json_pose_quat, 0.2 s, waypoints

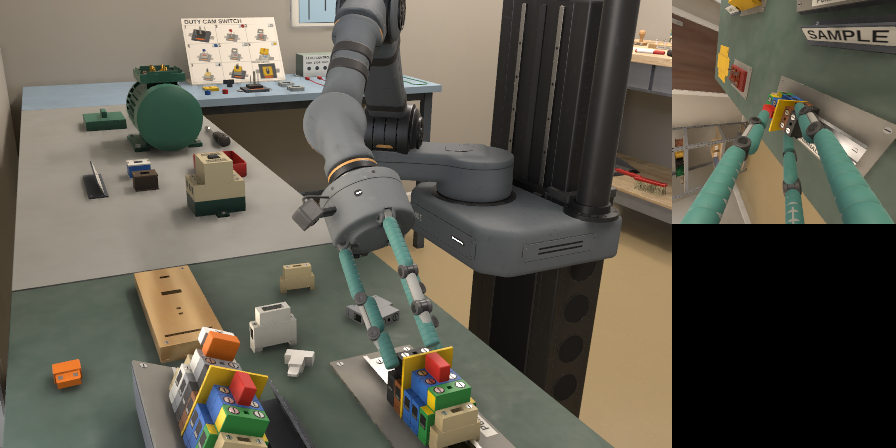R 430 441 74, 1 77 -64, 87 -32 -38, 47. Base. Camera 756 975 437, -37 -86 -35, -92 40 1
{"arm": {"position": [0.430, 0.441, 0.074], "rotation": [0.368, -0.783, -0.452, -0.217], "gripper": 0.047}, "base": [0.000, 0.000, 0.000]}

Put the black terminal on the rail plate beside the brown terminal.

{"arm": {"position": [0.430, 0.441, 0.058], "rotation": [0.357, -0.789, -0.455, -0.210], "gripper": 0.034}}
